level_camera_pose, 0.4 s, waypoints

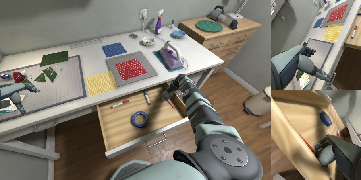R 242 740 479, 2 100 2, -87 2 -49, 9, tips 15 24 90, 15 55 91, 5 37 62, -9 34 56. L -417 380 242, 1 100 0, 3 -1 -100, 81, tips 13 10 103, 18 -89 104, 3 -89 105, -11 -90 102. Base. Head -22 52. Camera 744, 0 79 61, 100 0 0
R561685370502600502413502451009t500500500i500500500m500500500r500500500 L396595311501600500503499400081t500500500i500500500m500500500r500500500 B500500500 E500500

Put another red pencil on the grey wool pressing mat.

R561686369502600502413502451009
